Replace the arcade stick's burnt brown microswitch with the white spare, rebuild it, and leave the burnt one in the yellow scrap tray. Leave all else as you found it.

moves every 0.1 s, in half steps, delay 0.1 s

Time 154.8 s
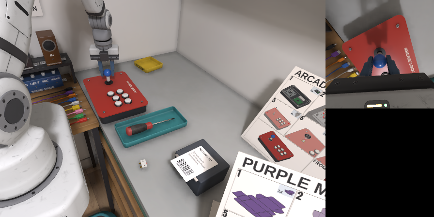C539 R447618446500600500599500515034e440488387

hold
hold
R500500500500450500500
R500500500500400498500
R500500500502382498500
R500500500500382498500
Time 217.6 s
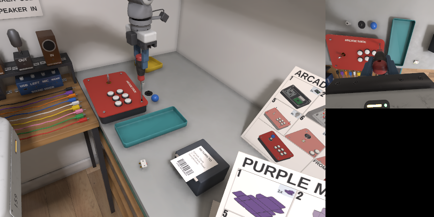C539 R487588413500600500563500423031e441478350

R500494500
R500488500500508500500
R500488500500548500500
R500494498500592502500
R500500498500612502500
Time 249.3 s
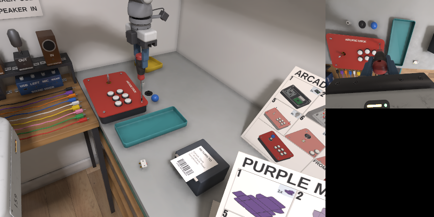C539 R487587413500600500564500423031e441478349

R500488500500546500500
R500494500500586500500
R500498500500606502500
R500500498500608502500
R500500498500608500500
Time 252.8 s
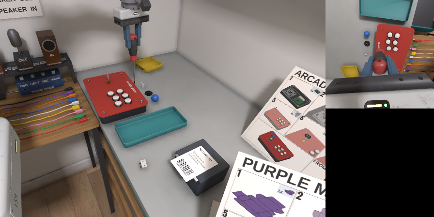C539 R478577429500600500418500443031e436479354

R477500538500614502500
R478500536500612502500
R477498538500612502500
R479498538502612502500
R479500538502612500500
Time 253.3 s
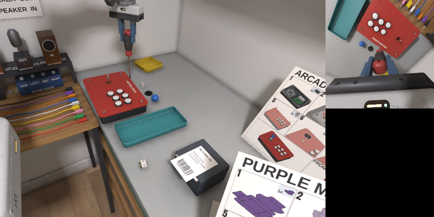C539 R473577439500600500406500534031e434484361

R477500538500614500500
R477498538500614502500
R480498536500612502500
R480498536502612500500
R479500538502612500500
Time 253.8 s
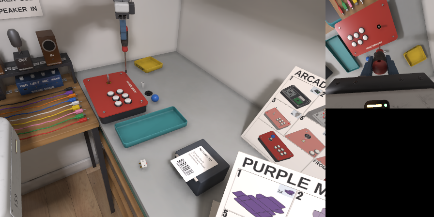C539 R467576450500600500493500600031e432489367

R477500538500612502500
R477500538500614502500
R479498538500614500500
R478498536500612500500
R480500536502610500500
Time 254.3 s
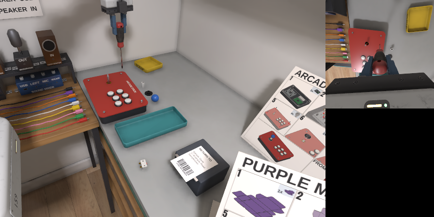C539 R461576460500600500583500556031e430496374

R482500530502594500500
R485498522500572500500
R492498513500542500500
hold
hold
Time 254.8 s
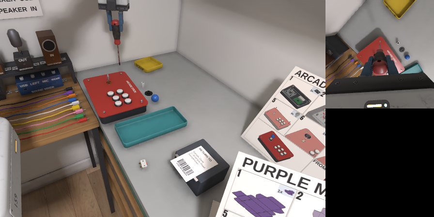C539 R457577466500600500600500493031e429502378

hold
hold
hold
R502514502
R504530504500502500500
R504544504
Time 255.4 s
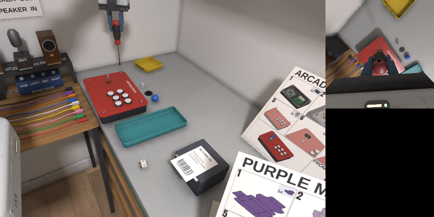C539 R457578466500600500600500494031e429503379

R502546500
R500534498
R498518500
R498510500
R500506500500492500500
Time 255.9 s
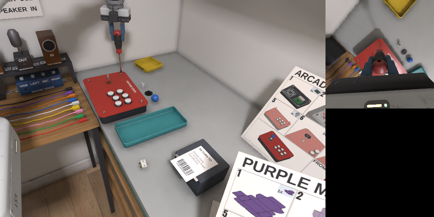C539 R458587467500600500600500493031e430506380

R500504500500450500500
R500504500500406500500
R500504500500384500500
R500504500500380500500
R500502500500380498500
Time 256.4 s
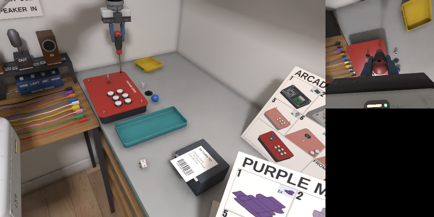C539 R458588467500600500587500549031e430507381

R498502498500382498500
R500502500500382498500
R500502500500380500500
R502502500500380500500
R500502500500382498500
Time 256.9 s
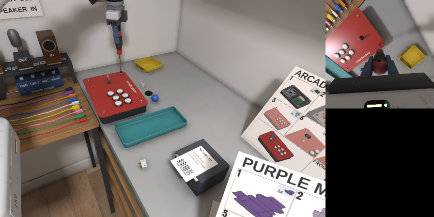C539 R458588467500600500495500600031e430507381

R500502500500382498500
R500502500500380498500
R502502500500380500500
R502502500500380500500
R500502500500382498500
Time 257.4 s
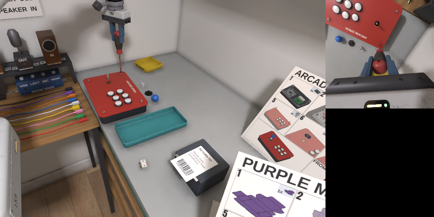C539 R458588466500600500408500540031e430506380

R500502500500382498500
R500502502500380498500
R500502502500380500500
R500502502500382500500
R500502500500382498500
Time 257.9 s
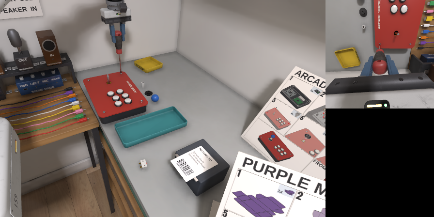C539 R458588467500600500424500435031e430507381

R500502500500380498500
R500502500500380500500
R500502502500380500500
R498502500500382498500
R498502500500382498500
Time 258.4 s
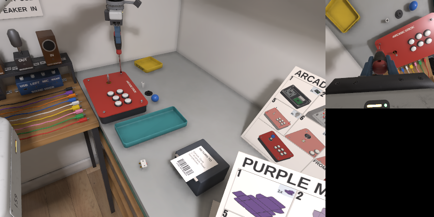C539 R458588467500600500524500403031e430507381

R500502500500388500500
R500502500500430500500
R500502500500474500500
hold
hold
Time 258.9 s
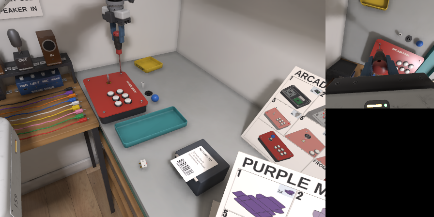C539 R458588467500600500584500446031e430507381

R500494500
R500488500500510500500
R500488500500550500500
R500494498500592500500
R500498498500612500500
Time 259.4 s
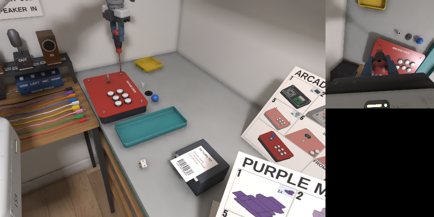C539 R458587467500600500575500434031e430507381

R500498500500614500500
R500498500500614502500
R500498498500616502500
R500498498500616500500
R500498498500616500500
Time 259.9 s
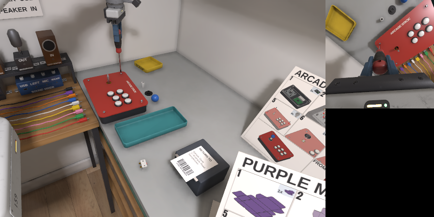C539 R458586467500600500490500401031e430506380

R498500500500616500500
R500500498500616502500
R500498498500616502500
R500498498500616502500
R498498500500616500500
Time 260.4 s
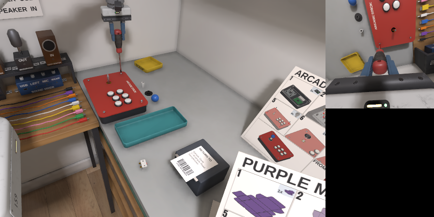C539 R458586466500600500404500473031e430506380

R498500500500616500500
R498498500500616500500
R500498500500616502500
R500498500502616502500
R500500500500616500500
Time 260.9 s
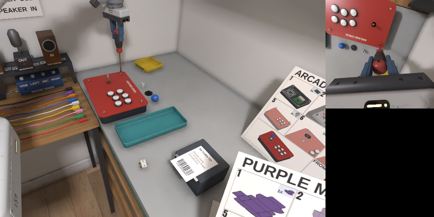C539 R458586466500600500431500572031e430506380

R498498500500616500500
R498500502500616500500
R500500500500616502500
R500500500502608502500
R500506500502568500500
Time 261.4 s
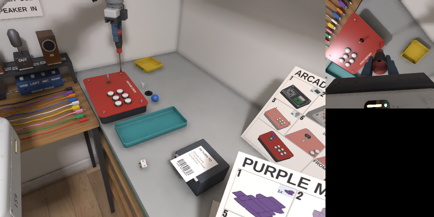C539 R458586467500600500531500595031e430506380

R500510500500516500500
R498508500500456500500
R500502500500410498500
R498502500500388498500
R500502500500384498500
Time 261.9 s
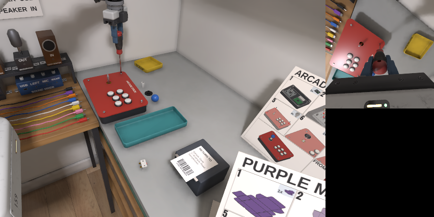C539 R458588466500600500528500596031e430506380

R500502500500384500500
R502502500500384500500
R500502500500384500500
R500502500500384498500
R500502500500384498500
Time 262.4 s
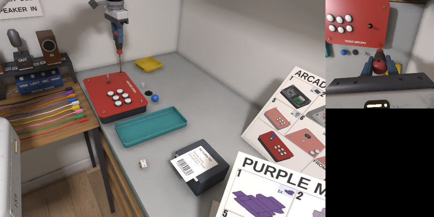C539 R458588466500600500428500569031e430506380

R502502500500384500500
R502502500500384500500
R500502500500384498500
R500502500500384498500
R500502500500384498500
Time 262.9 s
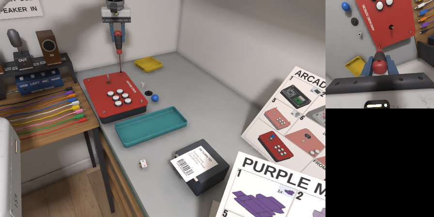C539 R458588466500600500405500469031e430506380

R500502500500384500500
R500502502500384500500
R500502502500384498500
R500502502500384498500
R500502500500384498500
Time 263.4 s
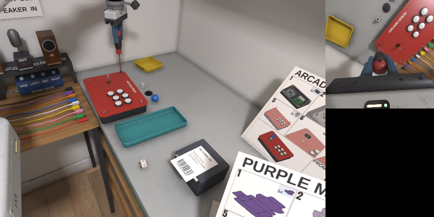C539 R458588467500600500483500401031e430507381

R500502500500384500500
R500502500500384500500
R498502500500392498500
R498502500500432498500
R500502500500474500500
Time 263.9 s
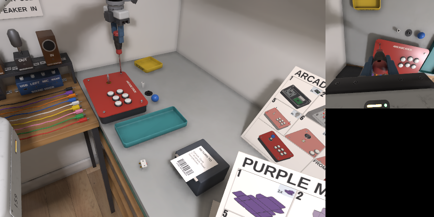C539 R458588467500600500578500437031e430507381

hold
hold
R500494500
R500488500500510500500
R500488500500550500500
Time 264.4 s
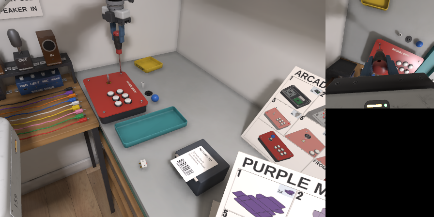C539 R458588467500600500584500446031e430507381

R500494500500592500500
R500498500500612500500
R500498498500616502500
R500498498500616502500
R500498498500616500500
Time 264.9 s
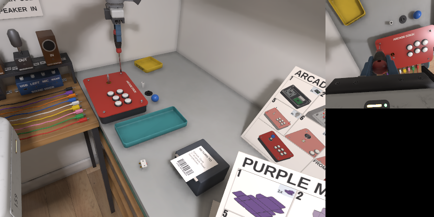C539 R458586467500600500532500405031e430506380

R500500498500616500500
R500498498500614502500
R500498498500614502500
R500498500500616500500
R498500500500616500500
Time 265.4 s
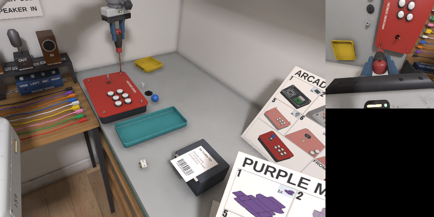C539 R458586466500600500424500435031e430506380

R498498500500616502500
R498498498500616502500
R500500498500616502500
R498500500500616500500
R498498500500616500500
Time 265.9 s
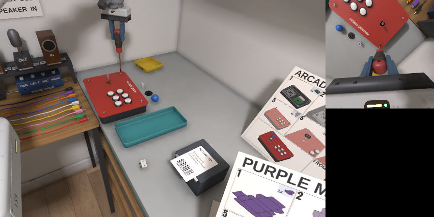C539 R458586466500600500407500536031e430506380

R498498500500616502500
R500498500502616502500
R500500500500616500500
R500498502500616500500
R500498502500616500500
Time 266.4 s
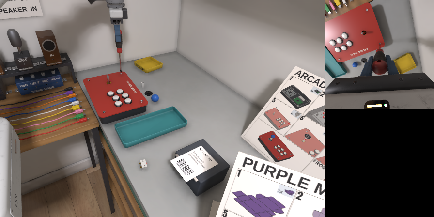C539 R458586466500600500488500599031e430506380

R500500500500608502500
R500508500500568500500
R500512500500518500500
R498508500500456500500
R498502498500408500500
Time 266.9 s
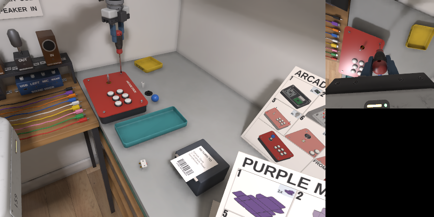C539 R458588467500600500557500582031e430507381

R498502498500388498500
R500502498500384498500
R500502500500384500500
R502502500500384500500
R500502500500384500500
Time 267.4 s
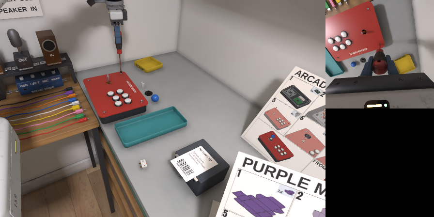C539 R458588466500600500474500596031e430506380

R500502500500384498500
R500502500500384498500
R502502500500384500500
R502502500500384500500
R500502500500384498500
